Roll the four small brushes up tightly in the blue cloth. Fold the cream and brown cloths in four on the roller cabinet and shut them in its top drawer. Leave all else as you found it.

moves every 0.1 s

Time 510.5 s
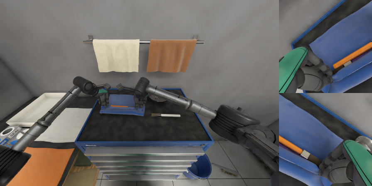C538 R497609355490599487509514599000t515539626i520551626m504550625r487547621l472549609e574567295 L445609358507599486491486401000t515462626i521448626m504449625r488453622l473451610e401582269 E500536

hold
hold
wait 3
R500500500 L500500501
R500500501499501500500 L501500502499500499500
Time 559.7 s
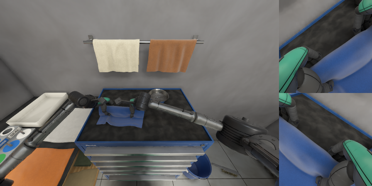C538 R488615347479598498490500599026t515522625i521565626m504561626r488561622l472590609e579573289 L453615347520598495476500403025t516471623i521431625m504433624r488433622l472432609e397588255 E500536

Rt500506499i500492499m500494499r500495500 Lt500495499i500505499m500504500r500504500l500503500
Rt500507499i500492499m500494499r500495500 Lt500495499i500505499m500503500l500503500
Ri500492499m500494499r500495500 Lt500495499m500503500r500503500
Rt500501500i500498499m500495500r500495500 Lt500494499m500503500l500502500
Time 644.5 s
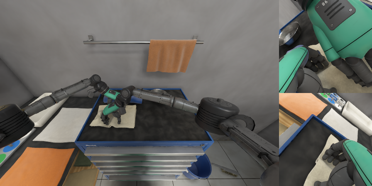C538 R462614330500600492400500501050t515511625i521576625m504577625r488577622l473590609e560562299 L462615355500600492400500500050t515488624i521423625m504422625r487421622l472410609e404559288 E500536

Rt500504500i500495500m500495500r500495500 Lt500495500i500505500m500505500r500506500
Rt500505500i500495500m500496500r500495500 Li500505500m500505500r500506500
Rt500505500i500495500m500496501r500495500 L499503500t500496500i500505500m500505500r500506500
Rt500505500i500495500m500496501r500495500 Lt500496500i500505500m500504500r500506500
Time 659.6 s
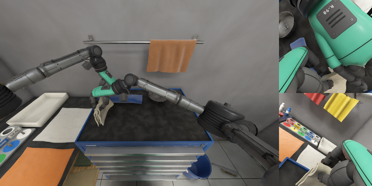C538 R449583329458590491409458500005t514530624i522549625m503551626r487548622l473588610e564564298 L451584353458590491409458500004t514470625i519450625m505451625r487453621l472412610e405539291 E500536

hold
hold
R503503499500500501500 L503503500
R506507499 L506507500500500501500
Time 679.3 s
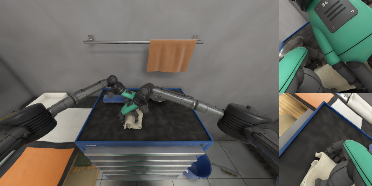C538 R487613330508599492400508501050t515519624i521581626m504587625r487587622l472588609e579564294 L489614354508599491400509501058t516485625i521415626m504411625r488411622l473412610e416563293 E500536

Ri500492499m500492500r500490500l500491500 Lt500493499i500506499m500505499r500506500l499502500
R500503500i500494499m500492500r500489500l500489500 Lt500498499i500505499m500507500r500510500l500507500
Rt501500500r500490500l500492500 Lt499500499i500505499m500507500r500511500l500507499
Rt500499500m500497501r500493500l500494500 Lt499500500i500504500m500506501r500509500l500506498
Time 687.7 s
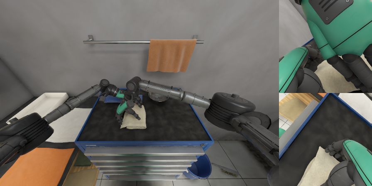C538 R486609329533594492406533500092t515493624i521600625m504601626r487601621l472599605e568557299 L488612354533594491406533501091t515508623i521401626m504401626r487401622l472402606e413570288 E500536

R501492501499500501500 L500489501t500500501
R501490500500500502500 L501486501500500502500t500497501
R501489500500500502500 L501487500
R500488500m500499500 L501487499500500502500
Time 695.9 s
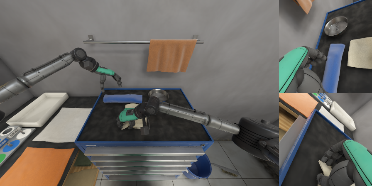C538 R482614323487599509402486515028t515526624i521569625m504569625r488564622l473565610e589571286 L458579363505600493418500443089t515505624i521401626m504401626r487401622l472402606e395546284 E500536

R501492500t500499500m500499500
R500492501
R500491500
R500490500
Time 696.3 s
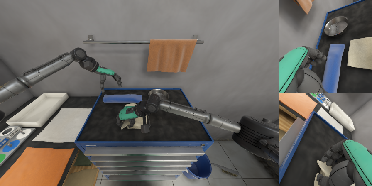C538 R482611323487599509402486515028t515526624i521569625m504568625r488564622l473565610e589570286 L458579363505600493418500443089t515505624i521401626m504401626r487401622l472402606e395546283 E500536

R501488499t500497500i500502500m500503500r500508500l500508500
R502487499t500491500i500507500m500509500r500512500l501510500
R503489500i500508500r500512500l500511500
Rr500508500l500508499
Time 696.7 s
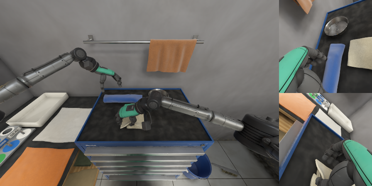C538 R483607323487599509402486515043t515518624i521576625m504576625r487576622l473576610e590568286 L458579363505600493418500443089t515505624i521401626m504401626r487401622l472402606e395546283 E500536

R501498500
Rm500501500
hold
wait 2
R500493500t500499500i500501500m500501500r500501500l500501500 L503497499501495499500t500497501r500501500l500501501
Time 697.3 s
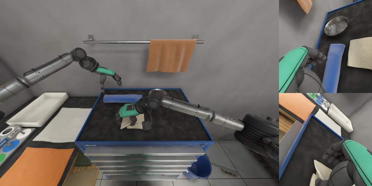C538 R483607323487599509402486515046t515517624i521577625m504577625r487578622l473579609e590568286 L458579363505600493418500443089t515505624i521401626m504401626r487401622l472402606e395546283 E500536

R501486500t500495500i500505500m500505500r500505500l500505500 L507495498501490498500t500491501i500505500m500506500r500506500l500506503
R505482500499503500500 L509493497502488497500t500487500i500511499m500511499r500512500l500510503
R510483502498507500500 L509493497502488497500i500510500m500511500r500512500
R515483505497512500500 L509493497502488497500t500492500i500510500m500511500r500510500l500507501
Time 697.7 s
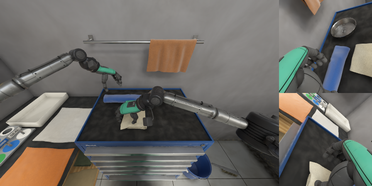C538 R485601323487599508403486519055t515512624i521582625m504582625r487583622l473584609e592566286 L461577363509599496427504432067t515493624i521411625m504411625r487412622l472412609e393546281 E500536

R519483508496515500500 L509494498501487497500t500498500i500502500m500502500
R522483509495517499500 L511493498501487497500t500492500i500504500m500502500
R524483510494518499500 L513493498502488498500t500498500m500502500
R525484510494518500500 L516493497505489497500t500497500
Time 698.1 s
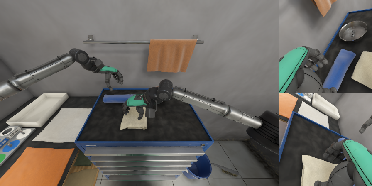C538 R493594327489599504410489541055t515512624i521582625m504582625r487583622l473584609e597563284 L466574362513599500440508420056t515487624i521416626m504415625r487417622l472415609e391545280 E500536

R526484510495518500500 L519494496508490496500t501491499i500506499m500505499
R528485510499517501500 L523494495510491496500t500502500i500501500m500501500
R530485510502516503500 L526493495510491496500
R534487511505516504500 L527493495510491495500e504500504
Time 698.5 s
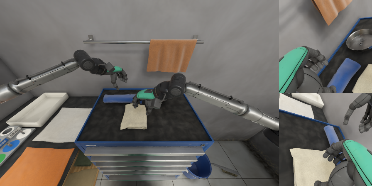C538 R505588331488599504423488562055t515512624i521582625m504582625r487583622l473584609e605559279 L475572361517597515453521415053t515486624i521418626m504418625r487417622l472415609e391546280 E500536

R536487511506517505500 L527493496510491495500
R536488511506517505500e525489473 L527493496510491496500
R536488511506516505500 L527493496510491496500
R536488511507516504500 L527493496510491495500
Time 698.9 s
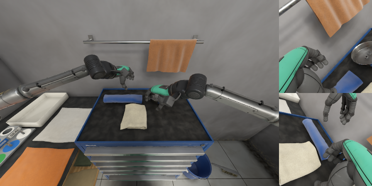C538 R519582336483597516440477577055t515512624i521582625m504582625r487583622l473584609e615556268 L485569361520593530465536413056t515489625i521418626m504418625r487417622l472415609e394547283 E500536

R536488511507517504500 L526494496510491495500
R535488511507517505500 L526494496510491496500
R536488511506517505500 L526493496510490496500
R536488511506516505500 L526493497510491496500
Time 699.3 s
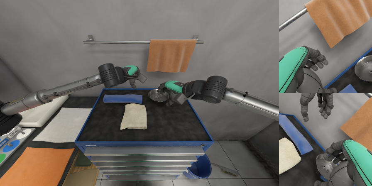C538 R534577341482594530462466586055t515512624i521582625m504582625r487583622l473584609e621552257 L496566360521586546479550416056t515489625i521418626m504418625r487417622l472415609e402552288 E500536

R536488511506516504500 L524491499510491496500e523507514
R535488511507516504500 L520489501512494497500e519505511
R534488511507517505500 L516486503513496498500e517503509
R532487512507517505500 L513486505514497498500e512504506
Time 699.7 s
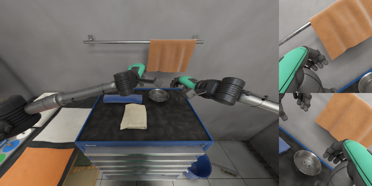C538 R548572345485589542484456588055t515512624i521582625m504582625r487583622l473584609e625547249 L504561360520577561489563423056t515489625i521418626m504418625r487417622l472415609e410554292 E500536

R529486512507516504500 L512484506514498499500
R524483513511511503500 L511484507514498499500
R518482514515506501500 L511484508514498499500
R513479515517502500500 L511485507514498499500
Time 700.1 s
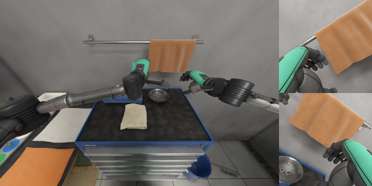C538 R559565351489581557500443582055t515512624i521582625m504582625r487583622l473584609e626545245 L509554364519563575493577437056t515489625i521418626m504418625r487417622l472415609e415555295 E500536

R509478515518501500500 L511484507515498499500
R508477515519501500500 L511484507515498499500
R507478515519501500500 L512484508514498499500e515499506
R507478516519501499500 L511484508514498499500e515498506
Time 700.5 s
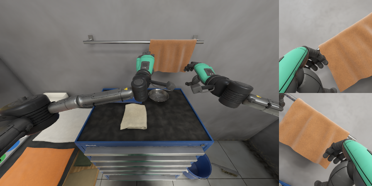C538 R562556358490564576501424565055t515512624i521582625m504582625r487583622l473584609e626546244 L514547367517547587495588453056t515489625i521418626m504418625r487417622l472415609e421556297 E500536

R507478516519501499500 L511483508514498498500e516499505
R507477516519501500500 L512485508514498498500e517500505
R507477517519501500500 L511484508514497499500
R508478517519501500500e495512512 L510485508514497499500
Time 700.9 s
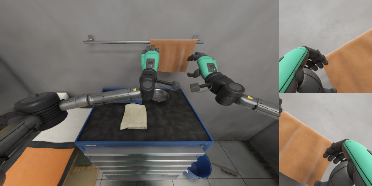C538 R565546365492543590501410543055t515512624i521582625m504582625r487583622l473584609e625550247 L518540371515529595498596471056t515489625i521418626m504418625r487417622l472415609e427556299 E500536

R507478517519501500500 L510484509514498499500
R507478517519501500500 L508486510511499499500
R506480517518501499500 L505487511508499499500
R504482517514500499500 L502489511506500499500
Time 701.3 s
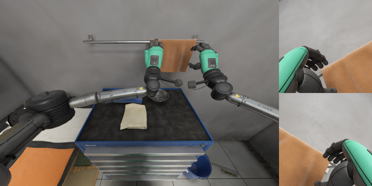C538 R568536372493518598501402518055t515512624i521582625m504582625r487583622l473584609e622556253 L521533375513513598500599486056t515489625i521418626m504418625r487417622l472415609e433555300 E500536

R502484517509499500500 L501489512505500500500
R501485517506498500500 L500489513504500500500
R500485517505497500500 L499489513504500500500
R500486517505497500500 L500490512504500500500
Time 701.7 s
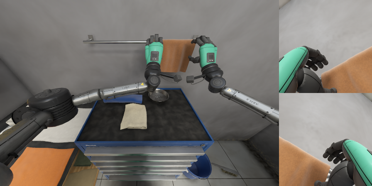C538 R569530380490508599500400508055t515512624i521582625m504582625r487583622l473584609e618560259 L522529380513507599500600493056t515489625i521418626m504418625r487417622l472415609e435553301 E500536

R500488516505498500500 L500490512504500500500e505492502
R500492510
L499497503
hold
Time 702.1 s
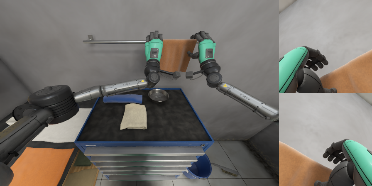C538 R569526384488504599500400504055t515512624i521582625m504582625r487583622l473584609e616561263 L522526383513504599500600496056t515489625i521418626m504418625r487417622l472415609e437551301 E500536

hold
hold
R500500503 L500500503
R501500506501499500500 L500500506
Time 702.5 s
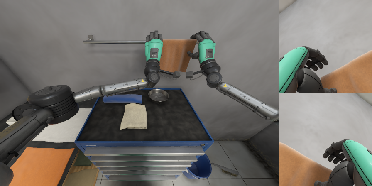C538 R569526384489504599500400504055t515512624i521582625m504582625r487583622l473584609e616562263 L521526384513504599500600496056t515489625i521418626m504418625r487417622l472415609e437551301 E500536

R501499508 L501500508
R501499508 L501500508
R500498507 L501500507
R500498506 L499499506
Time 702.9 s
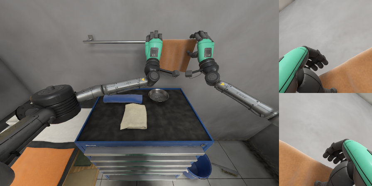C538 R569526387488503599500400503055t515512624i521582625m504582625r487583622l473584609e614562265 L522526387513504599500600496056t515489625i521418626m504418625r487417622l472415609e439551302 E500536

R500498506 L499498506
R500497506 L500497506
R500497506 L500497506
R500497505 L500497506
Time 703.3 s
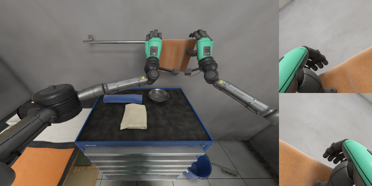C538 R570525390488503599500400503055t515512624i521582625m504582625r487583622l473584609e613563268 L522526390513504599500600496056t515489625i521418626m504418625r487417622l472415609e440551302 E500536

R500497505 L500497506
R499497505 L500497505
L500498503
R500499501
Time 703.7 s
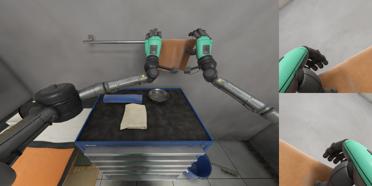C538 R569524392488503599500400503055t515512624i521582625m504582625r487583622l473584609e611563269 L522525392513504599500600496056t515489625i521418626m504418625r487417622l472415609e441550302 E500536

hold
hold
hold
R500500500
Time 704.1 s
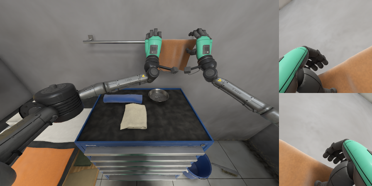C538 R570524392488503599500400503055t515512624i521582625m504582625r487583622l473584609e611563269 L522525392513504599500600496056t515489625i521418626m504418625r487417622l472415609e441550302 E500536

hold
hold
Rt500503500i500498500m500498500r500498500l500497500 Lt500499500i500501500m500502500r500502500l500502500
Rt500506500i500495500m500495500r500495500l500494500 Lt500495500i500505500m500505500r500505500l500505500
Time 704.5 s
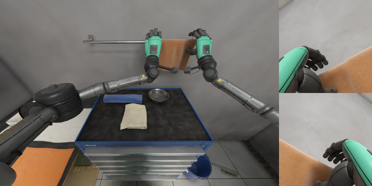C538 R570524392488503599500400503055t515512624i521582625m504582625r487583622l473584609e611563269 L522525392513504599500600496056t515489625i521418626m504418625r487417622l472416609e441550302 E500536

Rl500494500 Lm500505500r500505500l500505500
Rt500505500i500495500m500495500r500495500l500494500 Lt500495500i500505500m500505500r500505500l500505500
Rt500504500i500495500m500495500r500495500l500494500 Lt500496500i500506500m500505500r500505500l500505500
Ri500495500m500495500r500495500l500494500 Lt500496500i500506500m500505500r500505500l500505500
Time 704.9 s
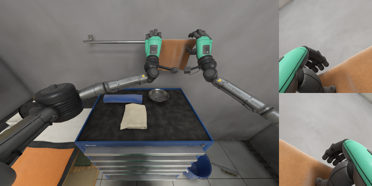C538 R570524392488503599500400503042t515518624i521576625m504576625r487576622l473576609e611563269 L522525392513504599500600496044t515483625i521424626m504425625r487424622l472422609e441550302 E500536

Rt500503500i500495500m500495500r500495500l500494500 Lt500496500i500506500m500505500r500505500l500505500
Rt500503500i500495500m500495500r500495500l500495500 Lt500495500i500506500m500505500r500505500l500505500
Rt500503500i500495500m500495500r500495500l500495500 Lt500495500i500506500m500505500r500505500l500505500
Rt500504500i500495500m500495500r500495500l500495500 Lt500495500i500506500m500505500r500505500l500505500
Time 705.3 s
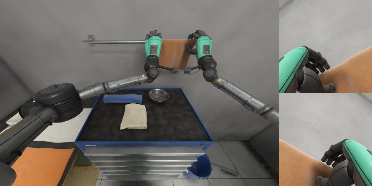C538 R570524392488503599500400503033t515522624i521569625m504569625r487570622l472569609e611563269 L522525392513504599500600496032t515478625i521432626m504431626r487430622l472429609e441550302 E500536

Rt500504500i500495500m500495500r500495500l500495500 Lt500495500i500506500m500505500r500505500l500505500
Rt500504500i500495500m500495500r500495500l500495500 Lt500495500i500506500m500505500r500505500l501505500
Rt500504500i500495500m500495500r500495500l500496500 Lt500495500i500507500m500506500r500506500l501505500
Rt500504500i500495500m500495500r500495500l500496500 Lt500494499i500508499m500506499r500506500l500505500
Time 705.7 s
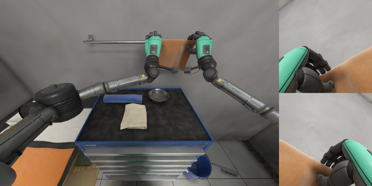C538 R570524392488503599500400503023t515526624i521564626m504564626r487564622l472563609e611563269 L522524392513503599500600496021t515473625i521437626m504436626r487436622l473435609e441550302 E500536

Rt500504500i500494500m500494500r500494500l500496500 Lt500494500i500509499m500506499r500506500l500505500
Rt500504500i500494499m500494499r500494500l500496500 Lt500495500i500510499m500507499r500506500l500505500
Rt500505500i500493499m500493499r500494499l500496500 Lt500495500i500504499r500506499l500505500
Rt500505500i500493499m500493499r500493499l500495500 Lt500492499m500506499r500507499l500505500
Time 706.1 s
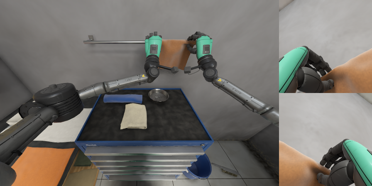C538 R570523392488503599500400503016t515528625i521559626m504560626r487559622l472558609e612563270 L522524392513503599500600497014t515470625i522441627m504441626r487442622l472441609e441550303 E500536

Rt500507500m500493499r500493499l500495500 Lt500491499m500506499r500507499l500505500
Rt500503499i500493499m500497498r500493499l500495500 Lt500496499i499503499m500502499l500505500
Ri500492499r501498499l501495500 Lt500491497i499506498m500503498r501503499
Ri500492499l501496500 Lt501486496i499509498m500505498r501505498l500503500
